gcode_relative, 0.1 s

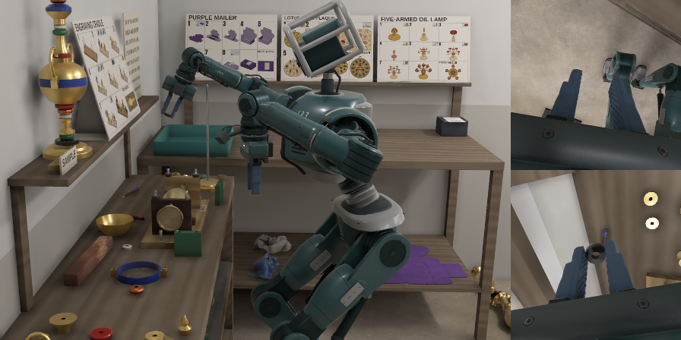R 454 -438 1010, 41 -9 -91, -89 19 -42, 21. L 321 321 950, -1 0 -100, 0 -100 0, 32. Base. Camera 682 1903 1420, -22 -94 -25, -97 22 1

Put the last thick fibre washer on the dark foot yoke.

T1 G91 G1 X-2.7 Y1.0 Z6.9 A0.0 B0.0 C0.0 S0.0
